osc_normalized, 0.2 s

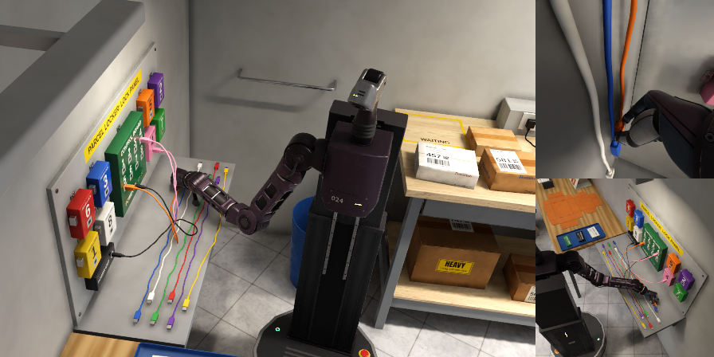R -145 -640 862, -82 -11 -57, 12 -99 2, 4, tips 11 27 106, 13 49 107, 5 37 62, -8 33 56, -18 33 50. Base. Camera 1429 54 2152, -79 -18 -59, -28 96 8

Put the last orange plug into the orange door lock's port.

[0.000, 0.000, 0.000, 0.000, 0.000, 0.000, 1.00, 0.005, 0.084, -0.022, 0.018, -0.088, -0.028, 0.000, 0.000, -0.018, 0.000, 0.000, -0.019, 0.005, 0.000, -0.013, 0.000, 0.000, 0.000]
